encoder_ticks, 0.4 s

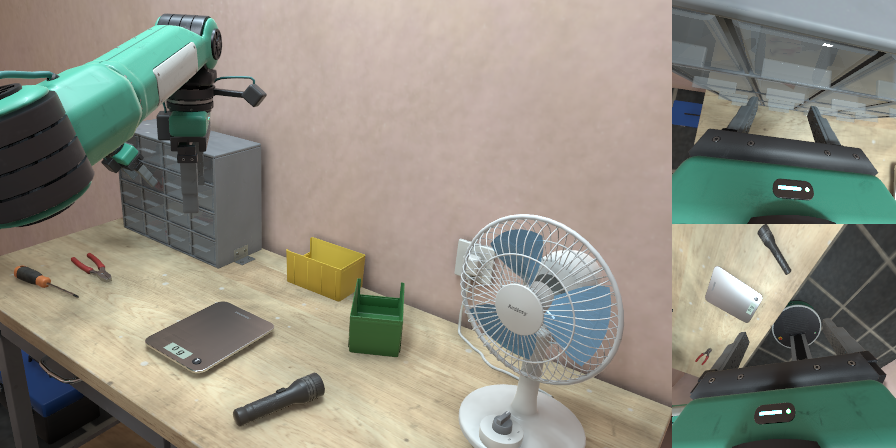R joints 107 10 -87 84 -74 98 -105, 564 50 410, 0 0 -100, 0 -100 0, 110. L joints -24 44 54 110 39 -84 21, 367 760 194, 44 43 -79, 70 -71 0, 74. Torso joints 767. Camera 644 -815 713, 14 91 -38, 99 -13 4
3264,2165,1063,3005,1205,3162,858,110,1775,2552,2661,3304,2490,1093,2292,74,767

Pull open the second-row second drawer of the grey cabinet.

3264,2166,1063,3006,1205,3162,859,110,1788,2568,2651,3278,2491,1101,2288,74,767
